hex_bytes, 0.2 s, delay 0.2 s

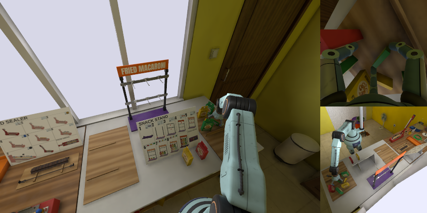R 492 752 681, 23 94 25, -68 34 -65, 81, tips 0 -49 147, 42 24 146, -42 24 146. Base. Camera 1578, 0 66 75, 100 0 0

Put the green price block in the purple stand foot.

8008008008008008007248008008007D27F77FA8287F07FA800800800
